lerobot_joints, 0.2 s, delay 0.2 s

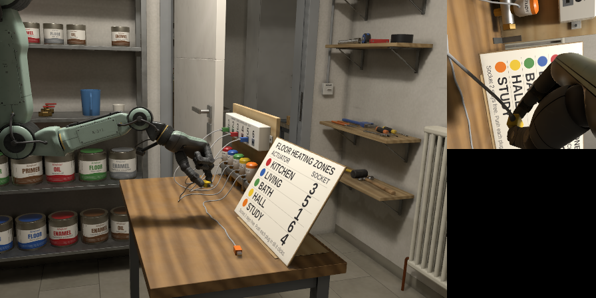R joints 40 -4 111 -7 -51 -45, 460 -378 143, -4 -67 -74, 99 -12 5, 5, tips 18 37 148, 22 68 150, 8 54 76, -13 51 68. Torso joints 752. Base. Camera -440 -1237 504, 74 64 -21, 66 -75 3
{"j1.pos": 40.2, "j2.pos": -3.9, "j3.pos": 110.7, "j4.pos": -7.4, "j5.pos": -51.3, "j6.pos": -45.3, "grip.pos": 4, "thumb_x.pos": 18.4, "thumb_y.pos": 37.1, "thumb_z.pos": 148.1, "index_x.pos": 22.3, "index_y.pos": 68.2, "index_z.pos": 149.9, "middle_x.pos": 8.3, "middle_y.pos": 53.8, "middle_z.pos": 75.8, "ring_x.pos": -13.4, "ring_y.pos": 50.8, "ring_z.pos": 67.9, "t1.pos": 751.6, "forward.pos": 0.0, "left.pos": 0.0, "turn_left.pos": 0.0}

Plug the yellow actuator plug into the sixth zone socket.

{"j1.pos": 42.1, "j2.pos": -2.0, "j3.pos": 114.9, "j4.pos": 12.0, "j5.pos": -58.2, "j6.pos": -67.1, "grip.pos": 0, "thumb_x.pos": 21.4, "thumb_y.pos": 53.7, "thumb_z.pos": 143.2, "index_x.pos": 24.8, "index_y.pos": 52.2, "index_z.pos": 143.9, "middle_x.pos": 8.3, "middle_y.pos": 53.3, "middle_z.pos": 76.1, "ring_x.pos": -13.4, "ring_y.pos": 50.7, "ring_z.pos": 67.8, "t1.pos": 751.6, "forward.pos": 0.0, "left.pos": 0.0, "turn_left.pos": 0.0}
